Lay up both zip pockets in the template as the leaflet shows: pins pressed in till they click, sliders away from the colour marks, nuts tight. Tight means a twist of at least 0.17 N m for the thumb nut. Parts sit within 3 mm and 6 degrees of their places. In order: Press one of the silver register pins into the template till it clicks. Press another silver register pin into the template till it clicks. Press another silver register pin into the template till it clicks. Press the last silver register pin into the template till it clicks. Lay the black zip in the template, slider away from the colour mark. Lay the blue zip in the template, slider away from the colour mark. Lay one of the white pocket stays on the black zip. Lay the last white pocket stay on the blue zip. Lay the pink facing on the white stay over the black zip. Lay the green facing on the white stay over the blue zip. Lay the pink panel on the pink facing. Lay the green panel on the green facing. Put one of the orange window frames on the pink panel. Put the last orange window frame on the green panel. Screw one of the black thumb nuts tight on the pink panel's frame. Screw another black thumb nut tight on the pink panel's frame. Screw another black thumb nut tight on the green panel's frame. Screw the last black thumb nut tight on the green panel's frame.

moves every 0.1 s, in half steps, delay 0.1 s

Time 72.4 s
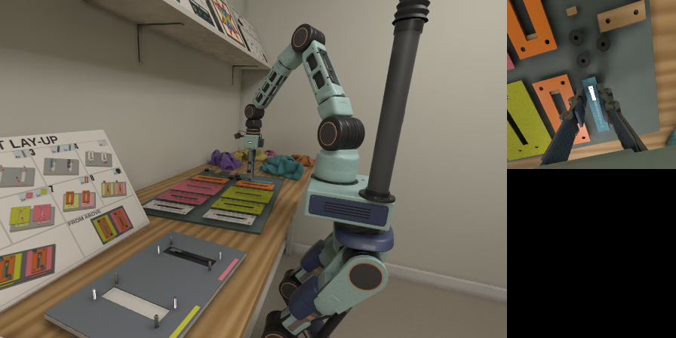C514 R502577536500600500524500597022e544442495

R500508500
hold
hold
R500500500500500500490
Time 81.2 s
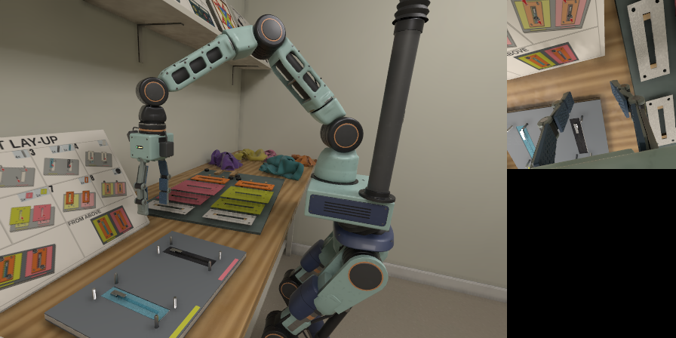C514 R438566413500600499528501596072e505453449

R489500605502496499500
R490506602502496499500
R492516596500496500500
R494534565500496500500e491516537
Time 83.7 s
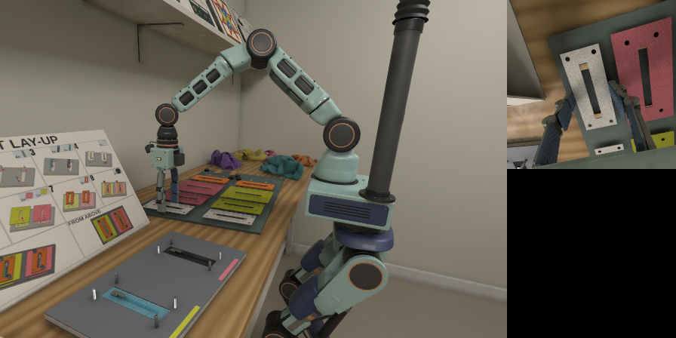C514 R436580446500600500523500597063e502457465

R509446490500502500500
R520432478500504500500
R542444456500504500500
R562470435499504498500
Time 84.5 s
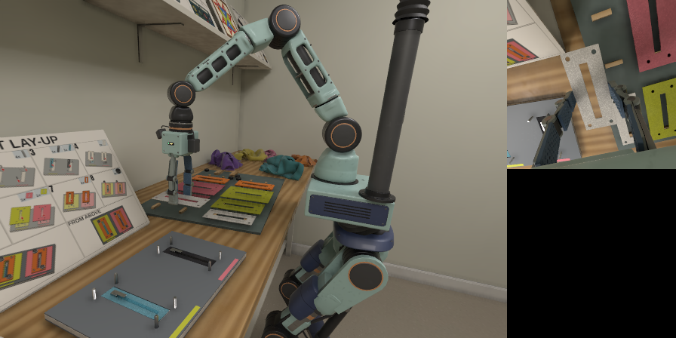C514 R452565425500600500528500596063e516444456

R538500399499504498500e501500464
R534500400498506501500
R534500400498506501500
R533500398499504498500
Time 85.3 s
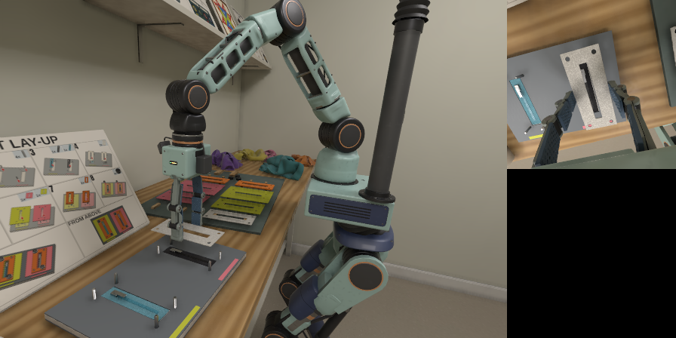C514 R467568383500600500535500594063e515446435

R503534491
R502510499
R501500502500500500500
hold
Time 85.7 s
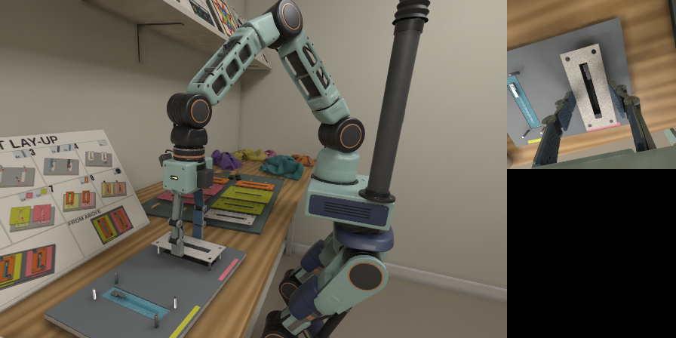C514 R468574381500600500536500593063e513449432

hold
R500502500
R500504500
R500508500
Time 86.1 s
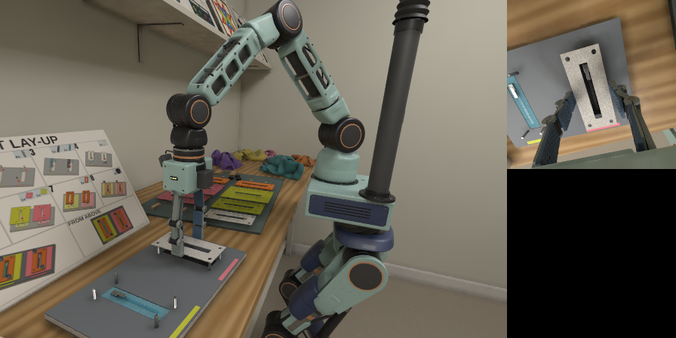C514 R468574381500600500536500593063e513449432

R500508500
R500508500
R501508502
hold
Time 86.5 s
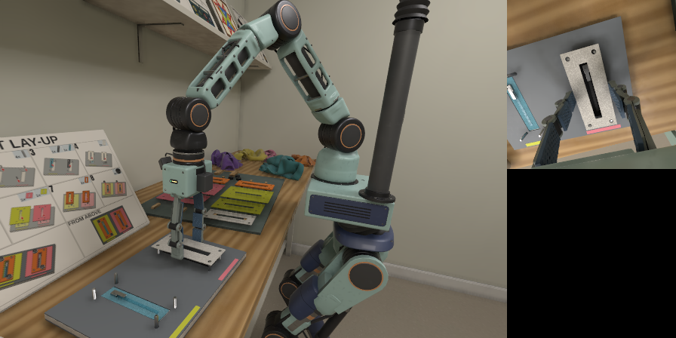C514 R468576381500600500536500593063e512449431

R500502500
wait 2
R500508500
R500514500
R500514500
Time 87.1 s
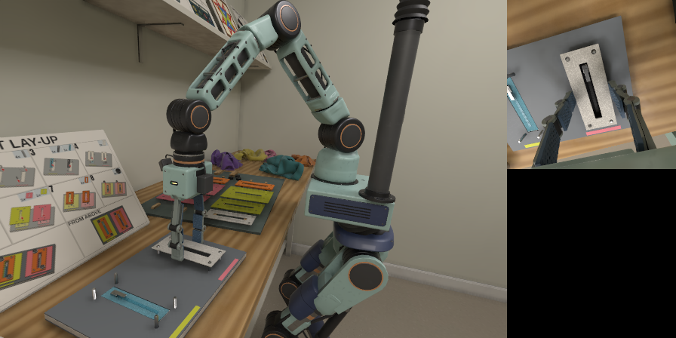C514 R468577381500600500536500593063e511450431

R500510500
R500506500
R500504500500502500514
R500502500500502500509
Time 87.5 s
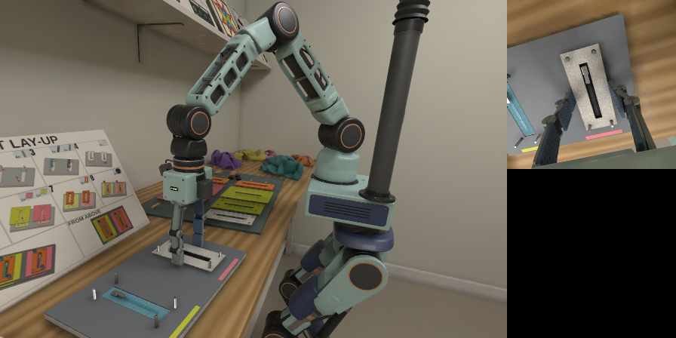C514 R468579381500600500536500593063e510451430

hold
hold
hold
hold
R500486500
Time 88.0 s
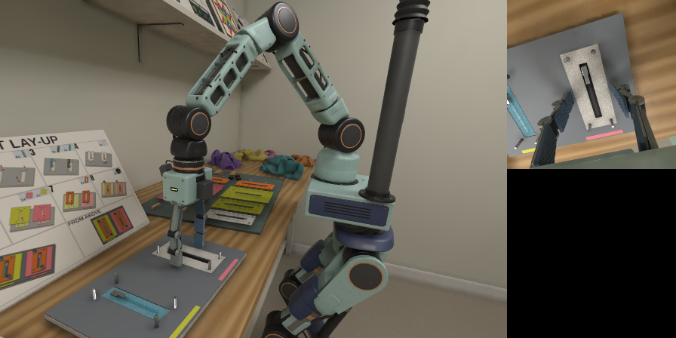C514 R468580381500600500537500593072e510451430

R501470502500498500500
R504450511
R508440525500496500500
R517450551500494500500e537462547
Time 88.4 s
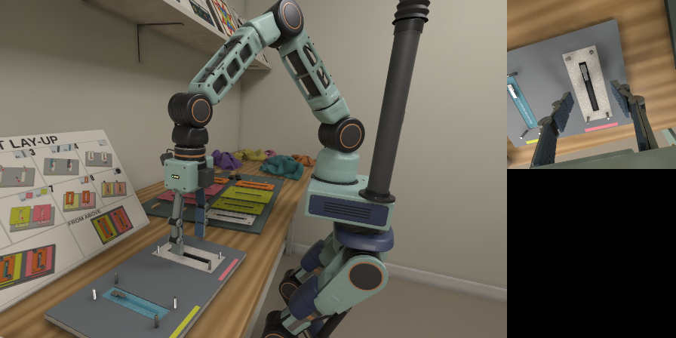C514 R469572382500600500536500593072e514448432

R526472576500494500500
R531488591500494500500
R533496592501494497500
R531500591501496497500
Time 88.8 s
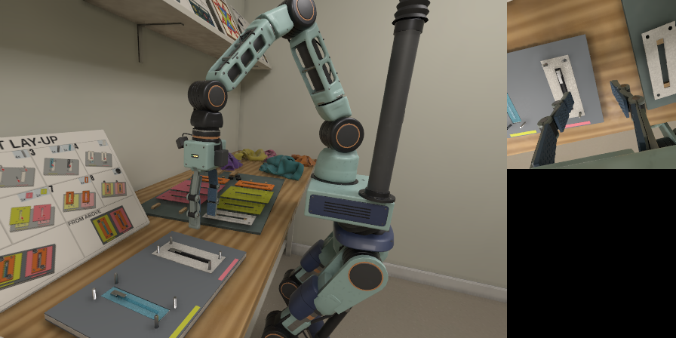C514 R475566399499600499532501595072e523439443

R529502592502496499500
R531500593502494499500
R531500591502494499500
R530508589502494499500
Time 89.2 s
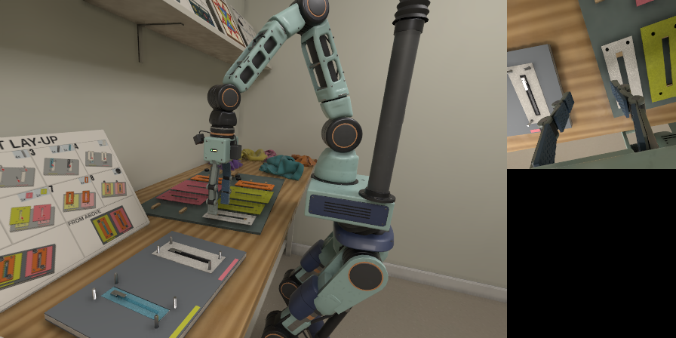C514 R482566420500600500528501596072e533434450

R528518583502494499500
R518532555500496500500
R509540527502496499500
R503528508
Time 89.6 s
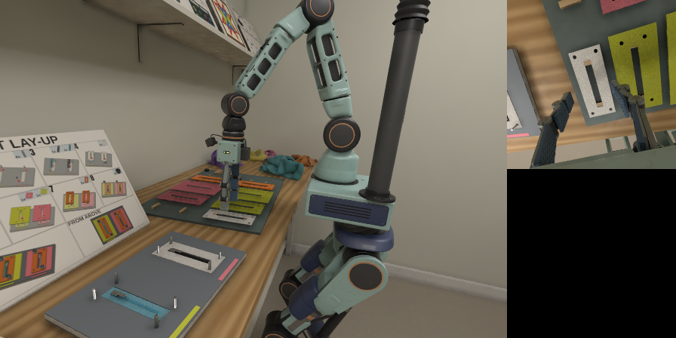C514 R487571434499600499524501597072e538432455

R500510500
R502500499500500500500
hold
hold
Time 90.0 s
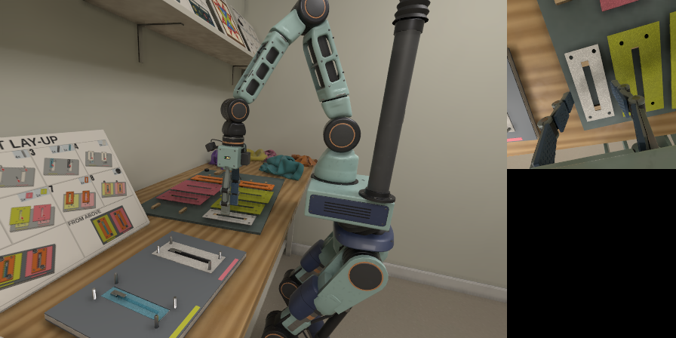C514 R487574435500600500523500597072e535433455

R498516501
R498530501
R501530502
R503524501
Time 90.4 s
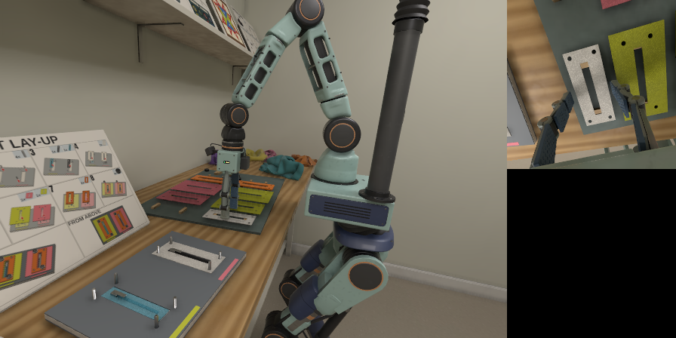C514 R487578435500600500523500597072e532435456

R502514499
hold
hold
R500500500500500500487
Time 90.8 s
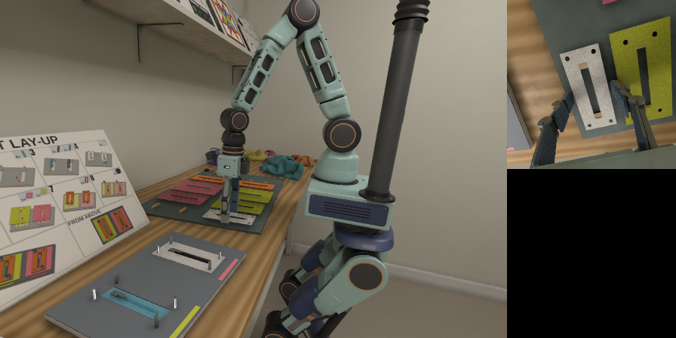C514 R487580435500600500523500597072e529436455

hold
hold
hold
hold
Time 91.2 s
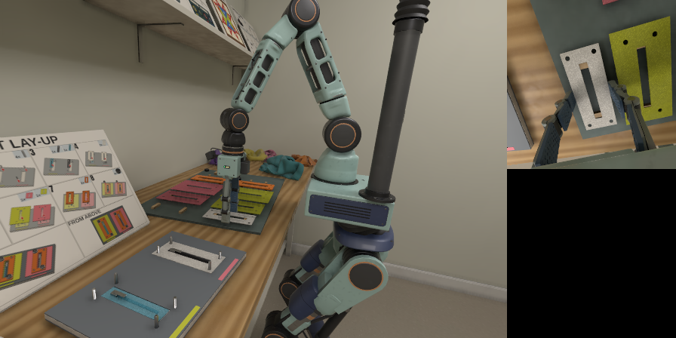C514 R487580435500600500523500597063e529436455

hold
R500486500
R497468499
R494446489500502500500
R490434472
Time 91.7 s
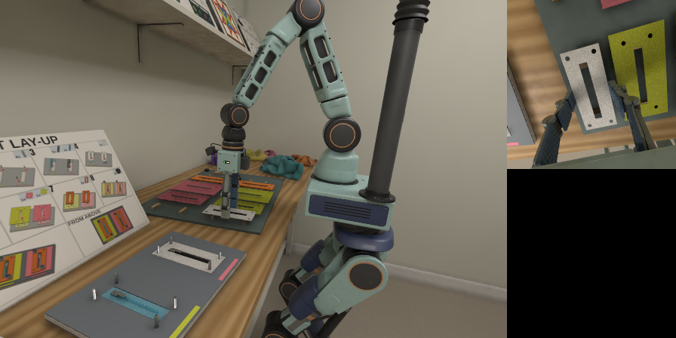C514 R487575435500600500523500597063e532435455

R481448443500504500500
R470472417
R465490402499504498500
R464498398499504498500e446524476
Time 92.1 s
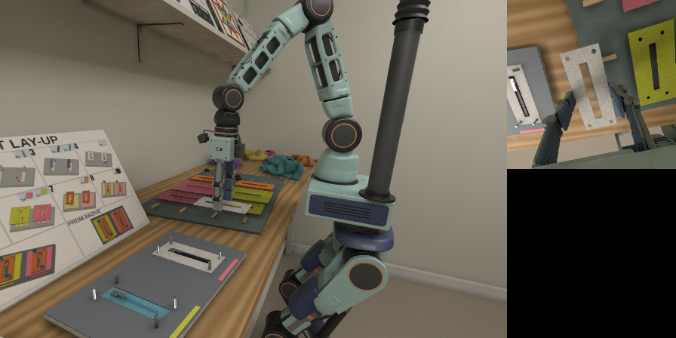C514 R482566421500600500526500597063e536433452

R465502402498504501500
R465502402498504501500
R467500401
R465500402498504501500
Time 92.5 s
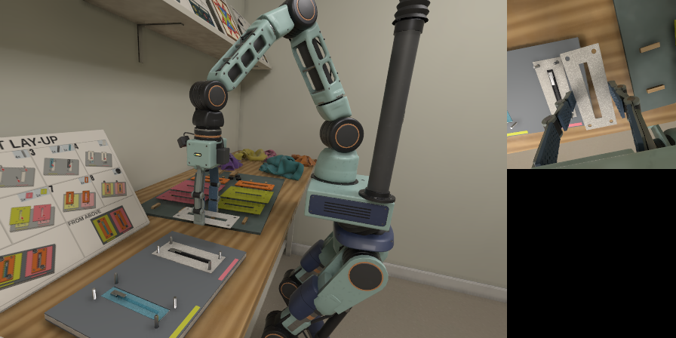C514 R474566399501600501529499596063e524439445

R466500404
R465500402499504503500
R463502403499504503500
R464502405498504501500
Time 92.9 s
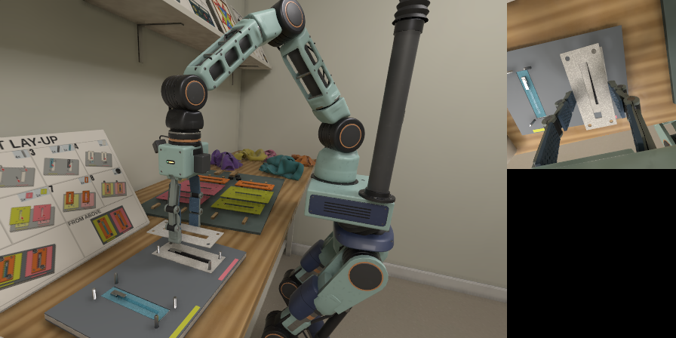C514 R466566377500600501532499595063e515447433

R465500402498504501500e465552446
R466502404e468556443
R466508406499504503500e473562437
R468518412
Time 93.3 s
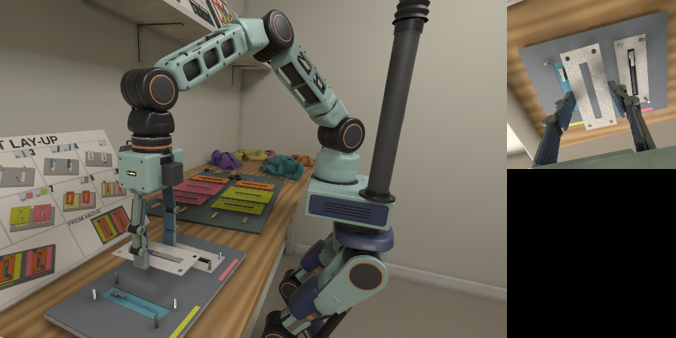C514 R458566355501600501534499594063e507459420

R478534440499504503500
R488546470
R495532491498502501500
hold
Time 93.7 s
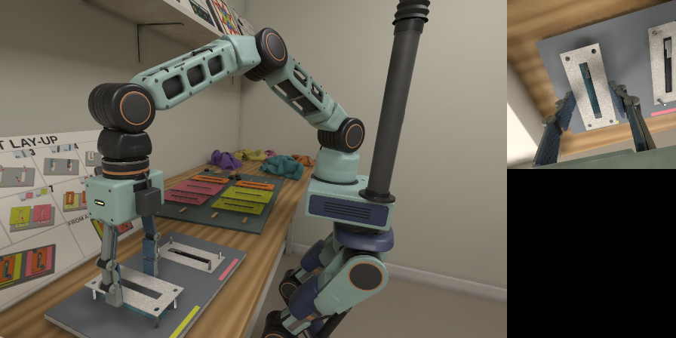C514 R454574344500600501536499593063e503472409

hold
hold
R500502500
R500504500
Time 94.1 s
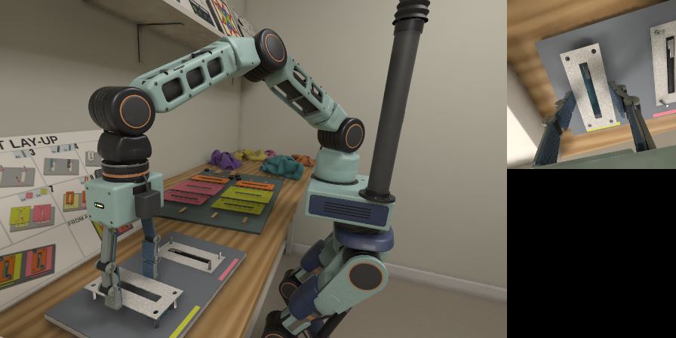C514 R454574344500600500537500593063e502472409

R500506500
R500508500
R500510500
R500510500
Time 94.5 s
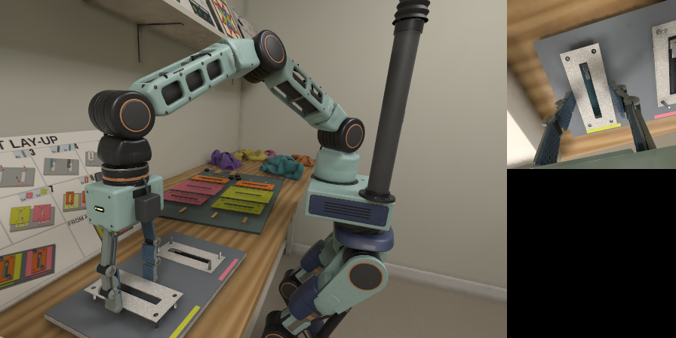C514 R454576344500600500537500593063e502473409

hold
hold
hold
R500508500
R500514500
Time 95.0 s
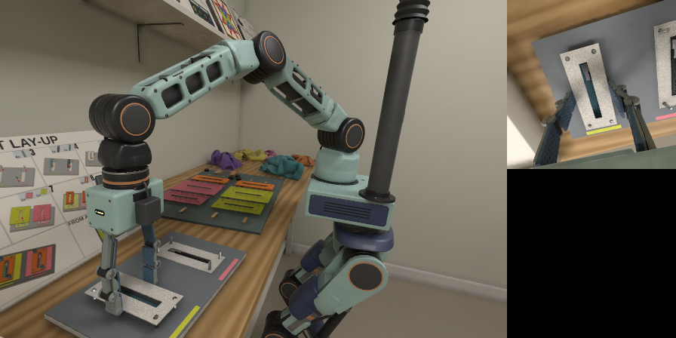C514 R454576344500600500537500593063e502473409

R500514500
R500508500
R500506500
R500504500500498500514
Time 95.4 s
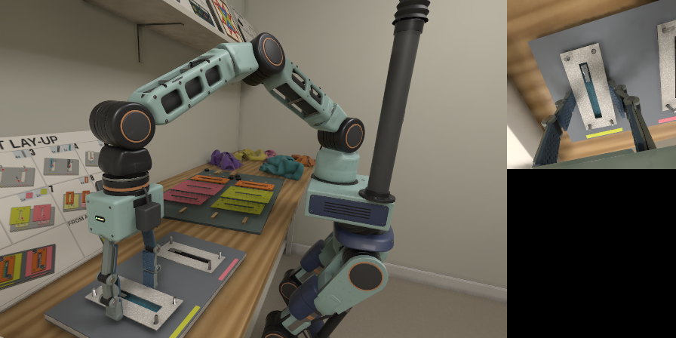C514 R454579344500600500537500593063e501474408

R500502500500498500509
hold
hold
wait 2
R500486500
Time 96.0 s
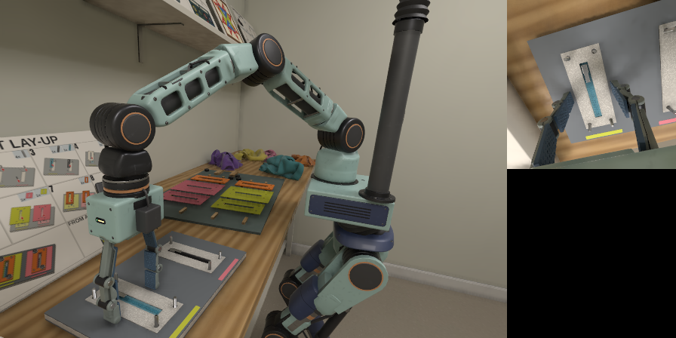C514 R454580344500600500536500593072e501475408

R499470503500500500525
R498448518
R496436537500498500500
R494452570
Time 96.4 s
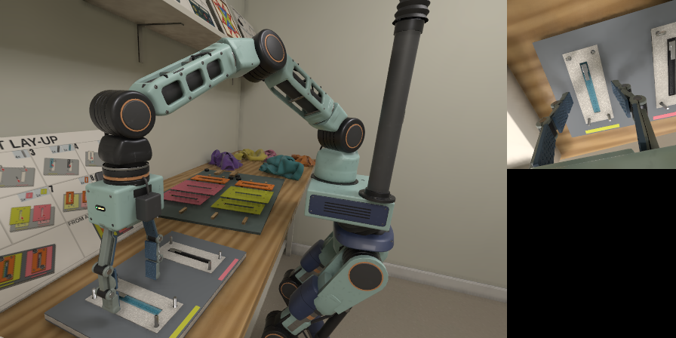C514 R454573345500600500536500593080e502471410

R491480594500496500500
R490496607
R490498609500498500500e503462571
R490500607502496499500
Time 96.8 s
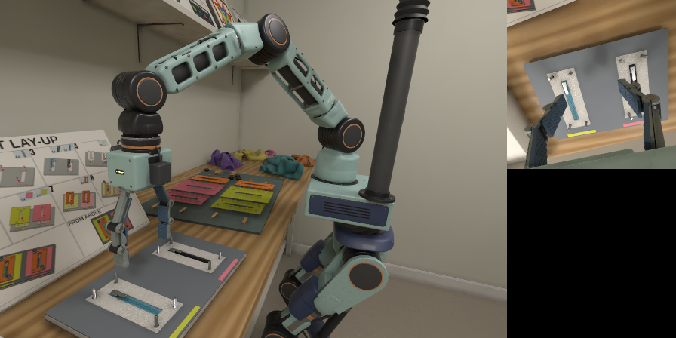C514 R452567364500600500534501594097e505459424

R488500608
R489498605500498500500
R490498609500496500500
R490500609
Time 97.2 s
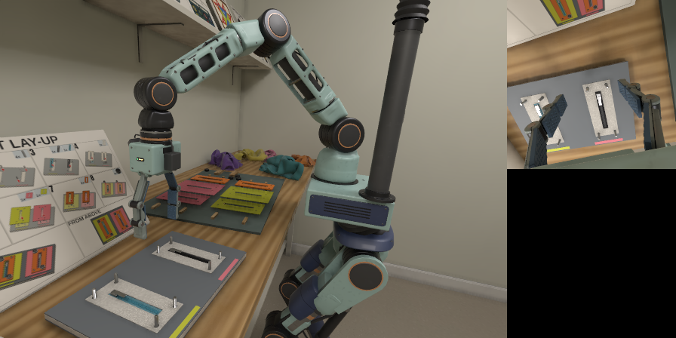C514 R449567388499600499532501595097e507452438

R488502609502498499500
R488500609502498499500
R488500609502496499500
R488500609
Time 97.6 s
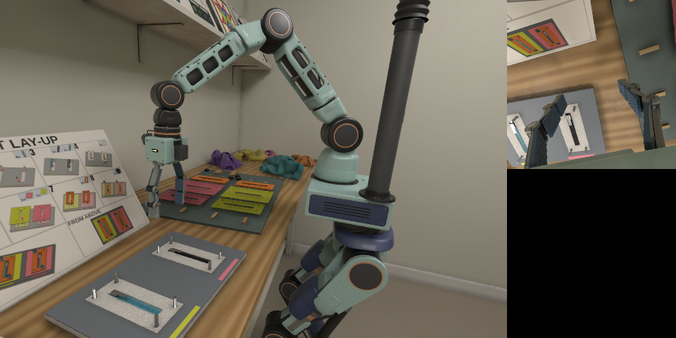C514 R447567412499600499530501596097e510448450

R490500609502498499500
R490500607502498499500e510500554
R488500608500498500500e508502554
R488500609500498500500e508502548
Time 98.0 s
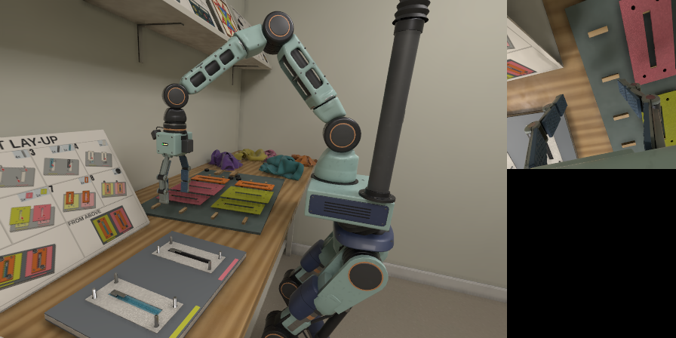C514 R445567436500600500527500596097e512447461

R490500609502496499500
R490506607
R491514600500498500500
R494532570500498500500
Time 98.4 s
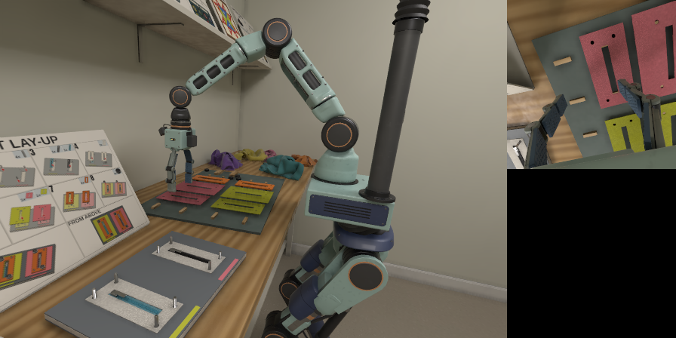C514 R443567460500600500525500597097e514448472

R497546535
R498534511503498501500
hold
hold
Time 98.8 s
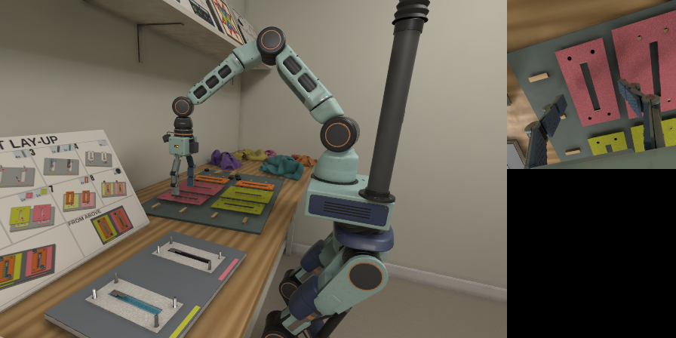C514 R442575470500600500523500597097e511452477

hold
hold
hold
R501514497
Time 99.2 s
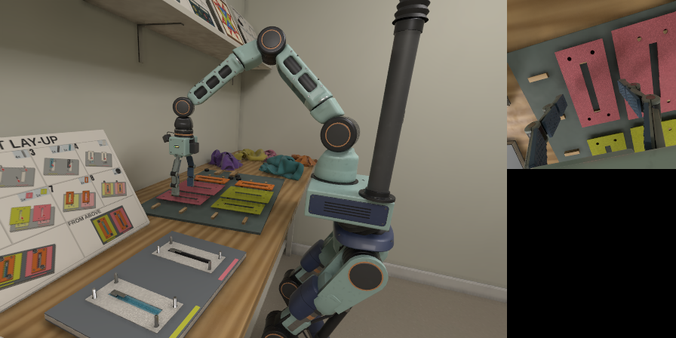C514 R442575470500600500523500597097e511452477

R501530496
R499532498
R500524500
R500514500
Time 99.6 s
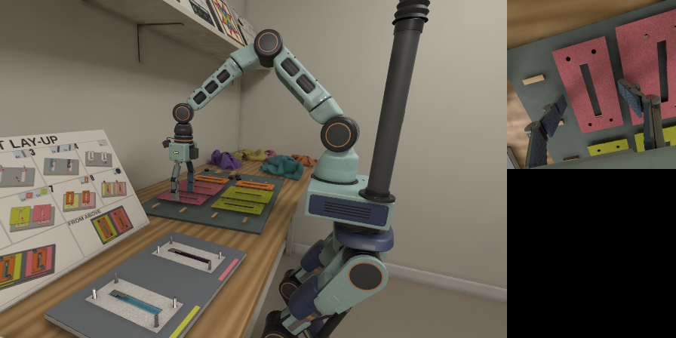C514 R442580470500600500523500597097e509454477

hold
hold
R500500500500500500487
hold
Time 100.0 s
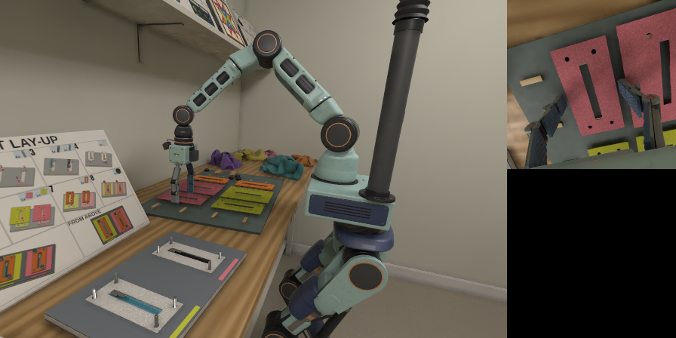C514 R442581470500600500523500597097e508455477

hold
hold
hold
hold
R500486500
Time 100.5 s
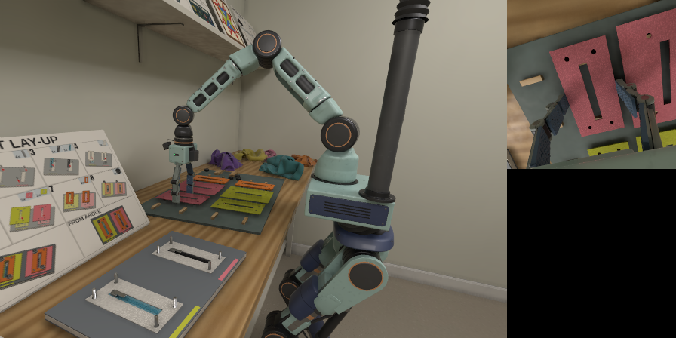C514 R442581470500600500523500597088e508455477

R500468500
R503446491
R508434474499502498500
R518446446499504498500
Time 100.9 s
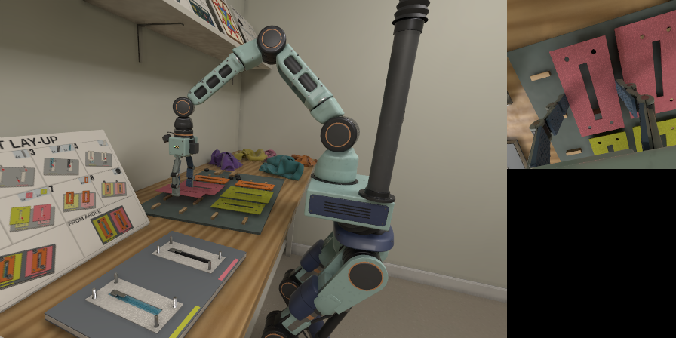C514 R442572468499600500524500597088e511452476

R524468420500504500500e521474468
R527486404500504500500
R528496402
R529500399499504498500
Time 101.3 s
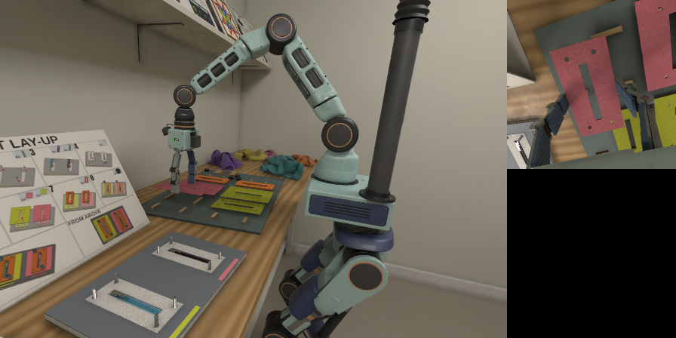C514 R447566450499600500527500596088e516445468

R529500404
R530500401497504499500
R528500402
R528500402500502500500
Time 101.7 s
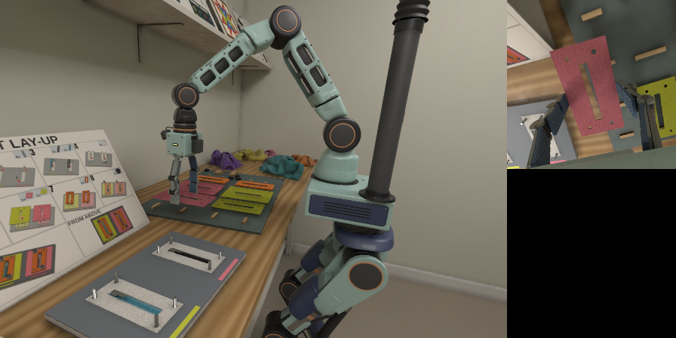C514 R454566429500600500529500596088e517443459

R530500401500504500500
R530500401
R529500404498504501500
R529500404497504499500e492508463
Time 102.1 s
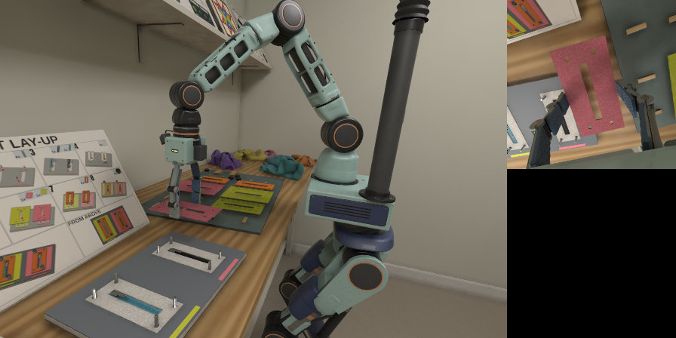C514 R460566407500600501532500595088e517443448

R529502404497504499500e489512461
R529510406e489514455
R528520413500502500500e487518454
R518536441500504500500
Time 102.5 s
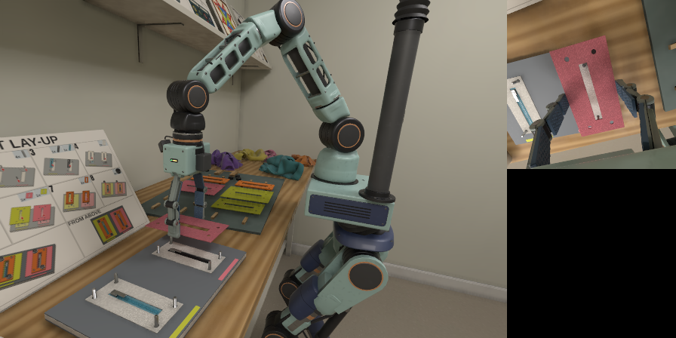C514 R467568386500600500534500594088e515445439

R508546474498504501500
R502532493
hold
R500500500
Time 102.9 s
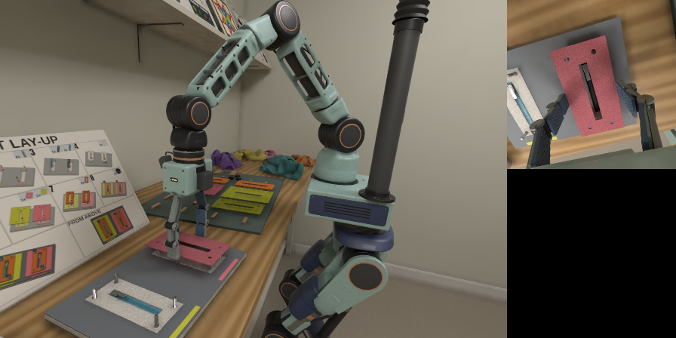C514 R468575381500600500536500593088e512449433

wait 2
R500502500
R500504500500502500500
R500508500
R503510501
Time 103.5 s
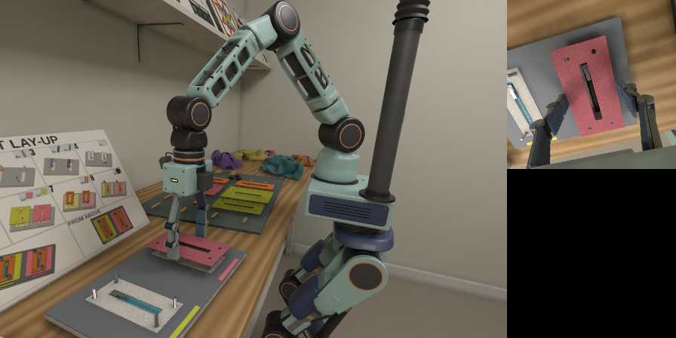C514 R468575381500600500537500593088e511450433

R500510500
R500510500
hold
hold
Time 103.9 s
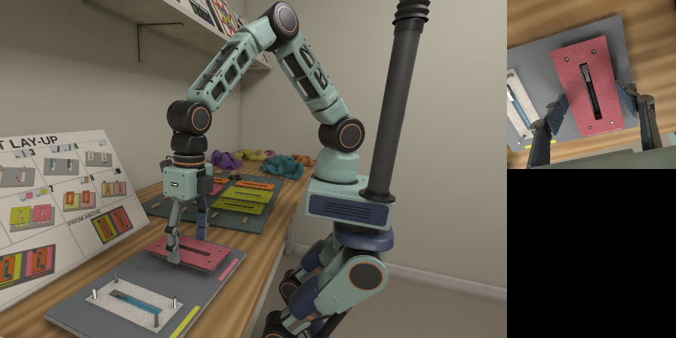C514 R468578381500600500537500593088e511450432

hold
R500506500
R500512500
R500512500
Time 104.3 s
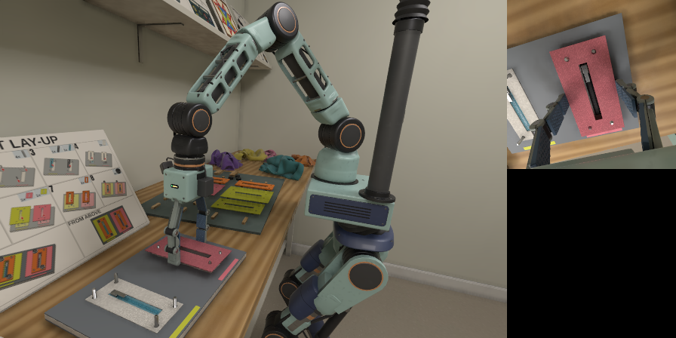C514 R469579381500600500537500593088e510451432

R500508500
R500506500
R500504500500500500514
R500502500500500500509
